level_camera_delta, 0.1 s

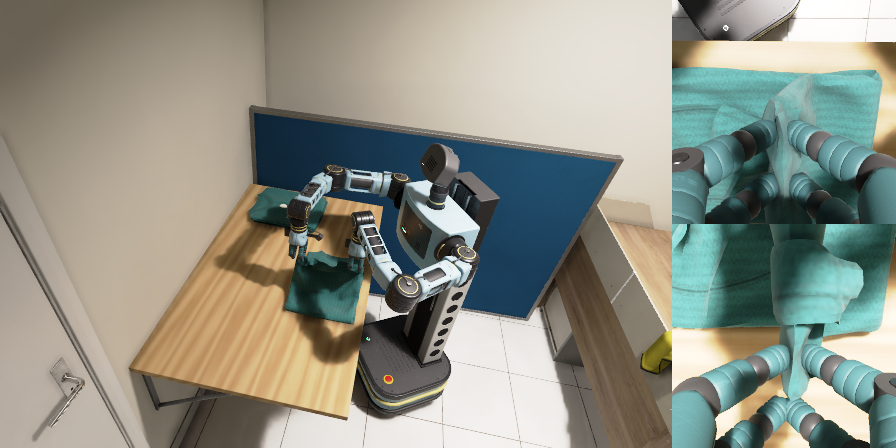R -60 1075 1140, 0 100 0, -19 0 -98, 2, tips 19 -3 130, 19 16 131, -19 6 132, -19 -3 132. L 159 1074 1097, 0 100 0, -19 0 -98, 2, tips 19 7 131, 19 -11 131, -19 -10 131, -19 10 131. Base. Camera 1259, 5 62 78, 100 -8 0

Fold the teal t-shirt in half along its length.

R501499502500500500498t500527480i500457469m500458463r500542461 L501499502500500500498t500470480i500543466m500543465r500457465 B500500500
